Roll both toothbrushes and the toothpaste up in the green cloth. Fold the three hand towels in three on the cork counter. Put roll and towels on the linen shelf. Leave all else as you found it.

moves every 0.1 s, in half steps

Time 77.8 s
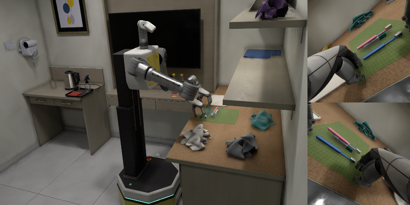C521 R571714720501600499592499461026t515530634i525572635m506572635r489572631e544638647 L592714770501600500408501538025t515470634i525429635m506429635r488428631e516689847

R498498500
hold
hold
hold
R496498498
L496498498
hold
R498498498
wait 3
R498500498 L498500498
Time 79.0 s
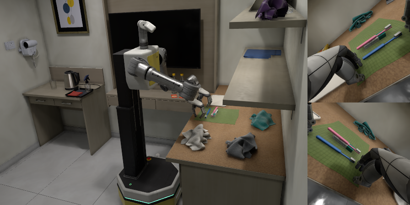C521 R571714719501600499592499461026t515530634i525572635m506572635r489572631e544638647 L591714770501600500408502538025t515470634i525429635m506429635r488428631e516689847

L498502498
R498502500 L498504498
R498502500 L498504500
L498504500
hold
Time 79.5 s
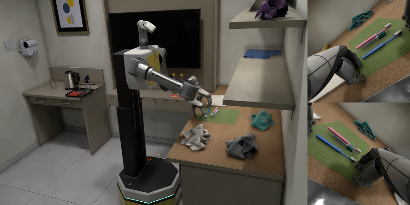C521 R571714720501600499592499461026t515530634i525572635m506572635r489572631e544638647 L592716770501600500408502538025t515470634i525429635m506429635r488428631e515689847

R498500498
R498502498 L498500498
hold
L498500500
R496500500 L498500500
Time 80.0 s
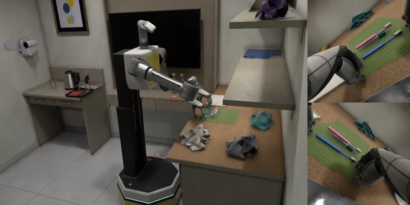C521 R571715719501600499592499461026t515530634i525572635m506572635r489572631e544639647 L592716770501600500408502538025t515470634i525429635m506429635r488428631e515689847

L498502500
R498500500
L498500498
R498500498
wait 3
Rt501503500i500497500m500497500r500496500 Lt501496500i500503500m500504500r500503500
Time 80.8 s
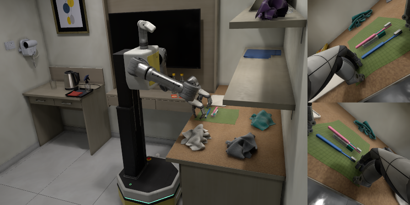C521 R571715719501600499592499461026t515530634i525572635m506572635r489572631e544639647 L592717770501600500408502538025t515470634i525429635m506429635r488428631e515689847

Rt501505500i500496500m500496500r500495500 Lt501494500i500504500m500505500r500505500
Ri500495500m500495500r500495500 Li500505500m500505500
Rt501504500i500495500m500495500r500495500 Lt501495500i500505500m500505500r500505500
Rt501504500i500495500m500495500r500495500 Lt501496500i500505500m500505500r500505500
Ri500495500m500495500r500495500 Lt501496500i500505500m500505500r500505500
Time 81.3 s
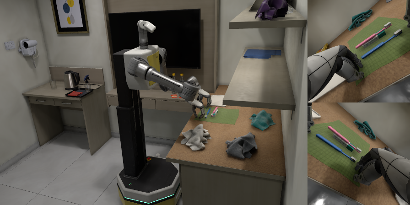C521 R571715719501600499592499461012t516536634i525565635m506565635r489564631e544639647 L592717770501600500408502538010t516463634i525436635m506437636r488435631e515689847

Rt501504500i500495500m500495500r500495500 Lt501496500i500505500m500506500r500505500
Rt501504500i500495500m500495500r500495500 Lt501496500i500505500m500506500r500505500
Ri500495500m500495500r500495500 Lt501496500i500505500m500506500r500505500
Rt501504500i500495500m500495500r500496500 L498500498t501496500i500505500m500506500r500505500
R500500500 L498504498t501496500i500506499m500505499r500505500
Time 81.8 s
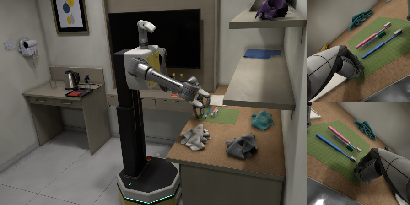C521 R571715719501600499592499461000t517542634i525557636m506557635r489556632e544639647 L592717770501600500408502538000t517457634i525444636m506446636r488443631e515689846

Rt501504501 L498504498t501496500i499506499m500503499r500505500
R498500498t500502499i499497499 L498504500t501494500r500504500
R498502498t501507497i499495498m500498499 Lt501494500
Rt501508497i499494498m500497499 Lt501493498m500503499
Rt500504499i500497499m500499499 L498504500t501489495i498507497m500504498
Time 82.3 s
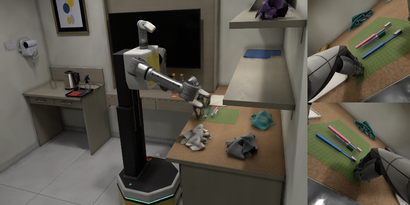C521 R571716719501600499592499461000t518545634i525555635m506554635r489555632e544639647 L592717770502600500408502538000t517455636i526445636m507447636r488449631e515689846

Ri499497499 Lt502487495i498508497m500505498
R498500500 L498502500t502486495
R498502498t500504499m500499500 Lt501487495
Rt500504499 Lt501487496
R498500498t500504499 L498502498t501487496m499503498
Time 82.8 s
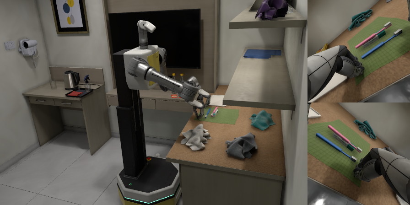C521 R571716719501600499592499461000t517544634i525555636m506554635r489555632e544639647 L592717770501600500408501538000t518455635i526446636m507449635r488449631e515689846

Lt501487496
R498502500 Lt501487495
Lt501487495
Lt501488496
Rt501508497i499493498m500497499r500496500 Lt501488496
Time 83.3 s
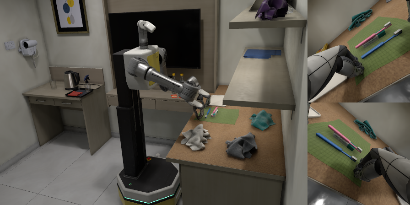C521 R571717719501600499592499461000t518544634i525555636m506554635r489555632e544640647 L592717770501600500408501538000t518455635i526446636m506449635r488449631e515689846

R498500498t501510497i499492498m500496499 Lt501488496
R498502498t501510497 Lt501488496
Rt501509497 Lt501488496
Rt501510497 Lt501488496
R498502498t501510497 L498504498t501488496
Rt501510497 Lt501488496
Rt501510497 Lt501488496
R500504498t501510496i497493497 L500502498t501488496
R502502498t501510496 L502502498t501488496
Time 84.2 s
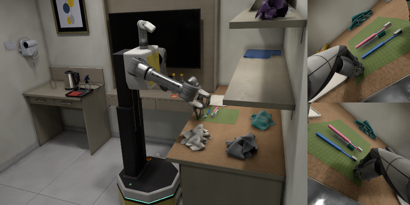C521 R571717719501600500592499461000t518546634i525553635m507552635r489551632e544640647 L592717770502600500408502539000t518455635i526446636m506449635r488449631e515689846

R504502496t501510497 L504502496t501488496
R506502496t501510497 L506502496t501487496
R506502496t501510497 L506502496t501487496
R506502496t501510496i499492497 L506504498t501487496
R506502496t501511496 L506504498t501487495
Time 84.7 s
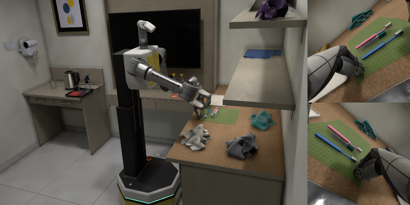C521 R572717719501600500592499461000t518545634i525554636m507552635r489551632e544639647 L593717769501600500408501539000t517455635i526446636m506449635r488449631e516690846

R506502496t501510497 L506502498t501487495
R504502496t501510497 L506502498t501487495
R504504496t501510497 L504502498t501487496
Rt501511496 L502504498t501487496
R502502496t501511496 Lt501487496
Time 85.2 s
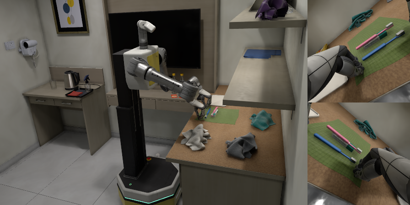C521 R573717719501600500592499461000t518545635i526553635m507552635r489551632e544639646 L594717769501600500408501538000t518455635i526446636m506449635r488449631e517690845

Rt501510497 Lt501487496
Rt501510497 Lt501487495
R502504498t501510497 L500502498t501487495
Rt501510497 Lt501487495
R500502498t501510496m500497499 Lt501488496
Rt501511496 L500502500t501487496
Rt501510496 Lt501487496
Rt501510497 Lt501487496
Rt501510497 Lt501487496
Rt501510497 Lt501487495
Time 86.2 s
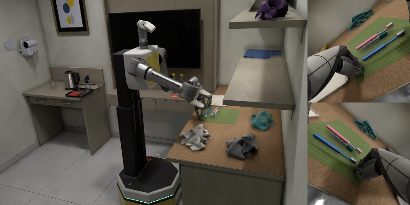C521 R573717718501600500592499461000t518545635i526553635m507551635r489551632e544639646 L594717769501600500408501539000t518455635i526446636m506449635r488449631e518690845

R502500498t502516494i496490496m499497498 L500500498t502482493i497510496m500505498
R504496496t502521491i495487495m499495497 L502496498t503477490i496513494m499506497
R508488495t502521491 L506490498t503477490i496514494
R508480495t502521491i497486494 L508482497t502478491m499506497
R508478495t502521491 L506478496t502479491
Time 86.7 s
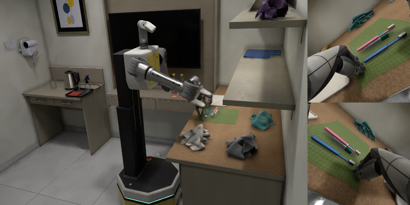C521 R575715718501600499592499461000t518546634i526553635m506551635r489551632e544637646 L596715768501600500408501538000t518451634i529447635m506450635r488449631e519690845

R506482496t502521491 L504480496t502480491i493512495
R502488498t502521491 L504488498t502480491
Rt502520491 Lt499503501i496499500m501495501r500496500
Rt500499501i498501500m500504501r500504500
hold
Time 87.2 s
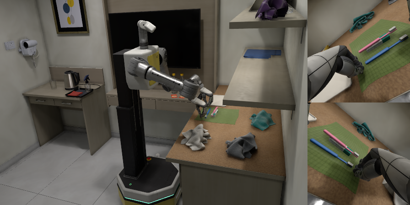C521 R576713717501600499592499461000t518546635i526555636m506553635r489553631e545635645 L597713768501600500408502538000t518452634i526443636m506448635r488445631e521689844

Rt500504499i497498499m500501500
Rt500501499i499498499m500501500 L498498498t500501500
Lt500502500
Rt500502499 Lm500497501
Rt500504499i499496499m500499500 Lt500501500
hold
